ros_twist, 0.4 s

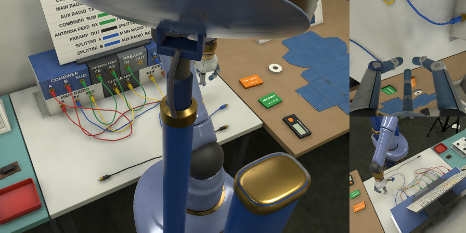R 481 -293 97, 17 -18 -97, 67 -70 24, 25, tips 0 -20 147, 18 10 147, -18 10 146. Base. Camera -390 350 1024, 59 -34 -73, -49 -87 2

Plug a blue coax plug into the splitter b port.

twist: {linear: {x: -0.118, y: -0.040, z: -0.016}, angular: {x: 0.16, y: 0.11, z: -0.67}}
gripper: {position: 0.025}
thumb: {thumb_x: 0.000, thumb_y: 0.000, thumb_z: 0.000}
index: {index_x: 0.000, index_y: 0.000, index_z: 0.000}
middle: {middle_x: 0.000, middle_y: 0.000, middle_z: 0.000}
cmd_vel: {linear: {x: 0.000, y: 0.000}, angular: {z: 0.000}}
